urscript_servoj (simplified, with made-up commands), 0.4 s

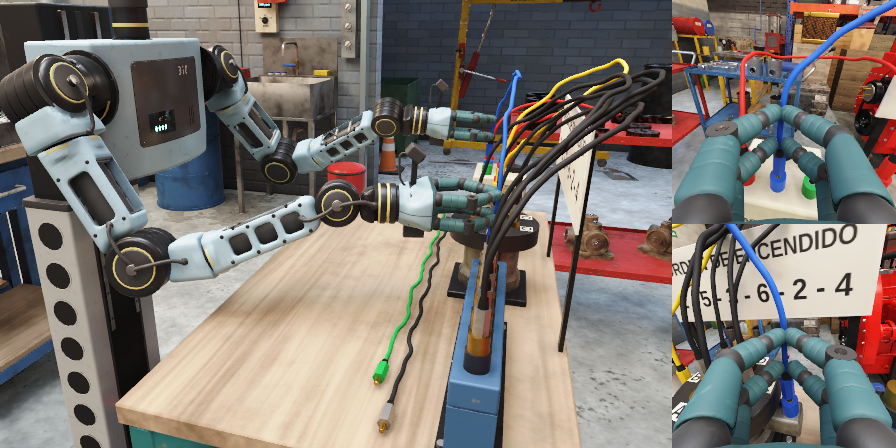R joints 24 3 -19 91 -2 -23 108, 694 -86 173, 96 27 -1, 26 -96 -12, 0, tips 19 -5 131, 19 7 133, -19 10 133, -19 -7 133. L joints 20 26 -5 104 -3 -40 123, 671 345 212, 98 15 -8, 16 -99 5, 0, tips 18 4 131, 19 -9 132, -19 -13 131, -19 4 131. Torso joints 636. Base. Camera 705 -871 417, -28 90 -34, 95 30 0
right: servoj([0.4155, 0.0491, -0.3251, 1.5855, -0.0299, -0.4050, 1.8864])
right: rq_move(255)
right: set_thumb([0.019, -0.005, 0.131])
right: set_index([0.019, 0.007, 0.133])
right: set_middle([-0.019, 0.010, 0.133])
right: set_ring([-0.019, -0.007, 0.133])
left: servoj([0.3460, 0.4607, -0.0909, 1.8115, -0.0591, -0.6906, 2.1387])
left: rq_move(255)
left: set_thumb([0.018, 0.004, 0.131])
left: set_index([0.019, -0.009, 0.132])
left: set_middle([-0.019, -0.013, 0.131])
left: set_ring([-0.019, 0.004, 0.131])
set_torso([0.636])
set_base([0.000, 0.000, 0.0000])

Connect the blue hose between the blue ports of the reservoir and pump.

right: servoj([0.4204, 0.0424, -0.3247, 1.5396, -0.0316, -0.3751, 1.8840])
right: rq_move(254)
right: set_thumb([0.019, 0.030, 0.104])
right: set_index([0.019, -0.041, 0.085])
right: set_middle([-0.019, -0.040, 0.086])
right: set_ring([-0.019, 0.040, 0.086])
left: servoj([0.3395, 0.4475, -0.0926, 1.7794, -0.0726, -0.6604, 2.1406])
left: set_thumb([0.018, -0.028, 0.105])
left: set_index([0.019, 0.038, 0.088])
left: set_middle([-0.019, 0.034, 0.090])
left: set_ring([-0.019, -0.040, 0.087])
set_base([0.000, 0.000, -0.0002])
